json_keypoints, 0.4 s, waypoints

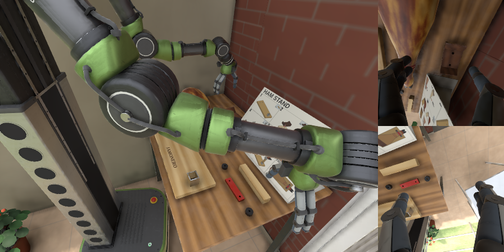R 607 -309 216, 0 0 -100, 7 -100 0, 126, tips 0 -75 146, 12 74 147, -12 74 147. L 614 357 202, 0 0 -100, 90 44 -1, 113, tips 0 66 146, 12 -65 146, -12 -65 146. Base. Camera 345 -548 646, 6 79 -61, 100 -7 0
{"right": {"points": [607.3, -308.8, 335.6, 602.3, -235.9, 215.6, 612.1, -381.7, 215.6], "thumb": [0.0, -74.8, 145.6], "index": [11.5, 73.6, 146.7], "middle": [-11.5, 73.6, 146.7]}, "left": {"points": [615.0, 357.9, 322.3, 674.2, 386.4, 201.8, 554.6, 328.4, 202.7], "thumb": [0.0, 65.5, 145.7], "index": [11.5, -64.5, 146.4], "middle": [-11.5, -64.5, 146.4]}, "base": [0.0, 0.0, 0.000]}

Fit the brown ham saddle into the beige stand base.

{"right": {"points": [606.5, -309.6, 335.6, 601.7, -236.6, 215.7, 611.4, -382.4, 215.6]}, "left": {"points": [614.2, 356.9, 323.0, 673.7, 385.6, 202.7, 553.9, 327.5, 203.2], "thumb": [0.0, 65.7, 144.8], "index": [11.5, -64.9, 146.3], "middle": [-11.5, -64.9, 146.3]}, "base": [42.3, 23.0, -0.061]}
